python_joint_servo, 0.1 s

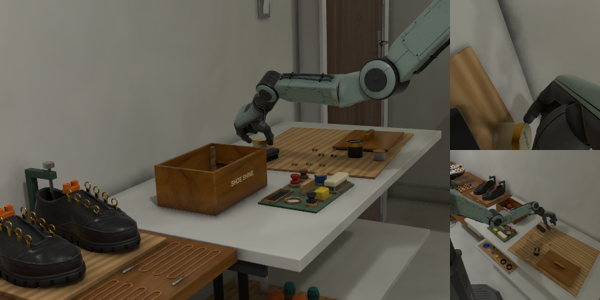R joints 53 38 52 -33 -49 -7, 453 -671 54, -44 -43 -79, 70 -72 0, 36, tips 19 18 148, 19 95 150, 8 53 89, -13 48 79. Torso joints 645. Base. Camera 939 1102 481, -20 -95 -24, -97 22 -5
arm.servo_j([0.919, 0.668, 0.906, -0.581, -0.858, -0.130])
arm.gripper.move(0.036)
arm.move_thumb(0.019, 0.018, 0.148)
arm.move_index(0.019, 0.095, 0.150)
arm.move_middle(0.008, 0.053, 0.089)
arm.move_ring(-0.013, 0.048, 0.079)
torso.move(0.645)
base.move(0.000, 0.000, 0.000)

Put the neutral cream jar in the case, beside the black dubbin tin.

arm.servo_j([0.919, 0.668, 0.907, -0.581, -0.858, -0.131])
arm.gripper.move(0.030)
arm.move_thumb(0.019, 0.023, 0.148)
arm.move_index(0.019, 0.090, 0.150)
arm.move_ring(-0.013, 0.048, 0.080)
